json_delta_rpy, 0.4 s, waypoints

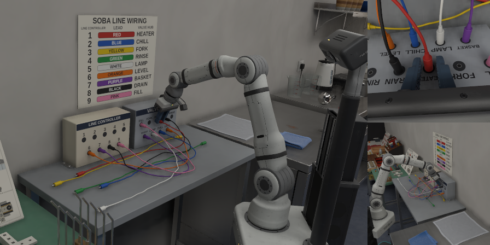R 493 -431 118, 32 -27 -91, 65 76 0, 23. Base. Camera 436 1271 681, -3 -95 -32, -100 0 9

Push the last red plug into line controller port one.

{"arm": {"position": {"x": -7.5, "y": 33.2, "z": 44.2}, "rotation": {"roll": 0.2, "pitch": 0.2, "yaw": 0.0}}, "base": {"forward": -0.1, "left": -0.1, "turn_left": 0.0}}
